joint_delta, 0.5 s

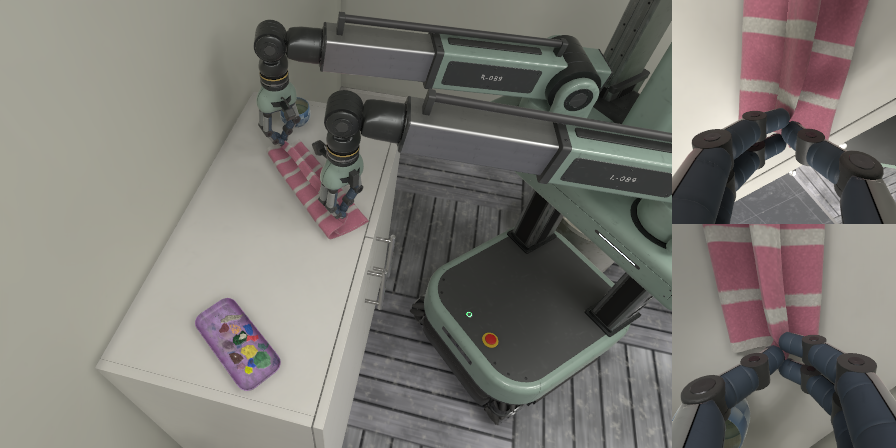R joints 29 98 195 1 -97 -29, 588 -463 56, 2 0 -100, 100 0 2, 0, tips 0 -9 146, 12 4 147, -12 3 146. L joints -36 98 229 -1 -97 42, 576 -206 57, 2 0 -100, -99 -12 -2, 0, tips 0 7 146, 12 -4 147, -12 -5 148. Torso joints 501. Camera 900 336 835, -30 -52 -80, -86 51 -1

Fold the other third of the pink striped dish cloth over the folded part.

R508477480499521493500t500510496i500492497m500494497 L489478482500518511500t500489495i500507497m500510496
